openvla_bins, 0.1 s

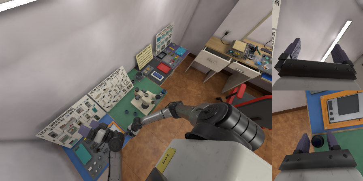R -55 401 833, -39 76 52, -76 -58 29, 52. L -255 190 481, -90 -43 5, -1 -9 -100, 94. Base. Camera 972, 0 -46 -89

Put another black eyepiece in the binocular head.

128 128 128 128 128 128 59 128 128 128 128 128 128 254 128 128 128
